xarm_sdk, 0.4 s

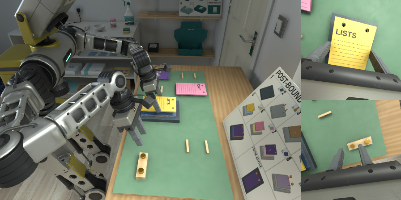R 382 -301 122, 33 -8 -94, -23 -97 0, 40. L 462 -40 66, 33 -4 -94, -14 -99 0, 104. Base. Camera 394 -793 615, 3 81 -58, 100 -5 -2
right.set_servo_cartesian([381.7, -300.8, 122.2, -179.9, -20.0, -13.5])
right.set_gripper_position(306)
left.set_servo_cartesian([461.9, -40.4, 66.1, -179.9, -19.3, -8.0])
left.set_gripper_position(803)
base.move(0.0, 0.0, 0.0)

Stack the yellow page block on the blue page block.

right.set_servo_cartesian([381.6, -300.8, 122.3, -179.9, -20.0, -13.5])
left.set_servo_cartesian([462.4, -39.6, 55.5, -180.1, -18.8, -8.3])
left.set_gripper_position(727)
base.move(-0.1, 0.0, 0.0)
